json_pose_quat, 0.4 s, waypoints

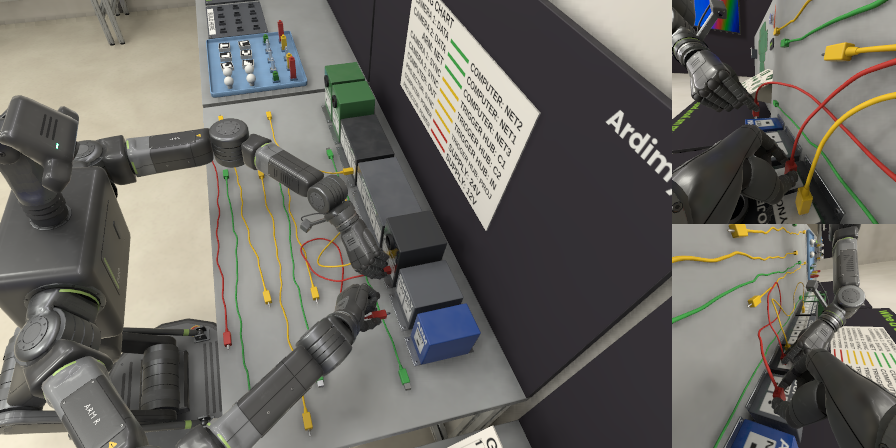R 607 -245 971, 71 0 -70, 1 100 0, 3, tips 16 34 124, 16 59 125, 7 45 63, -10 43 56, -22 42 51. L 668 -117 933, 69 -16 -71, 22 98 0, 1, tips 21 -36 123, 16 -59 126, 7 -45 63, -10 -43 56, -22 -42 51. Base. Camera 430 -623 1777, 15 61 -78, 97 -23 0
{"right": {"position": [0.607, -0.245, 0.971], "rotation": [0.384, 0.004, 0.923, 0.001], "gripper": 0.003, "thumb": [0.016, 0.034, 0.124], "index": [0.016, 0.059, 0.125], "middle": [0.007, 0.045, 0.063], "ring": [-0.010, 0.043, 0.056], "little": [-0.022, 0.042, 0.051]}, "left": {"position": [0.668, -0.117, 0.933], "rotation": [0.381, 0.100, 0.918, -0.044], "gripper": 0.001, "thumb": [0.021, -0.036, 0.123], "index": [0.016, -0.059, 0.126], "middle": [0.007, -0.045, 0.063], "ring": [-0.010, -0.043, 0.056], "little": [-0.022, -0.042, 0.051]}, "base": [0.000, 0.000, 0.000]}

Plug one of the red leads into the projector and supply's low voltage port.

{"right": {"position": [0.610, -0.245, 0.970], "rotation": [0.383, 0.004, 0.924, 0.001], "gripper": 0.000, "thumb": [0.018, 0.051, 0.118], "index": [0.019, 0.044, 0.119], "ring": [-0.010, 0.043, 0.055], "little": [-0.021, 0.041, 0.051]}, "left": {"position": [0.664, -0.117, 0.933], "rotation": [0.385, 0.096, 0.917, -0.042], "gripper": 0.002, "thumb": [0.020, -0.034, 0.123], "index": [0.016, -0.061, 0.126], "ring": [-0.010, -0.043, 0.055], "little": [-0.021, -0.041, 0.051]}}
